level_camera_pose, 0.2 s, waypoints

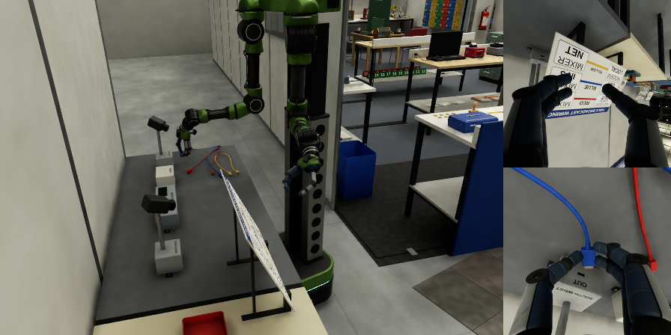R -417 839 2016, -12 99 -6, 73 5 -68, 15, tips 0 -15 144, 12 17 146, -12 17 147. L 133 669 1231, -53 57 -63, 76 0 -64, 44, tips 0 31 145, 12 -30 146, -12 -30 147. Base. Camera 899, -1 42 91, 100 3 0
R396710754488599494573505432015t500500500i500500500m500500500 L533667558447557437576500436044t500500500i500500500m500500500 B500500500

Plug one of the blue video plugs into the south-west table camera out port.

R394711751488599499544504410000t500523488i500477490m500478490 L534667558447557437577500436044
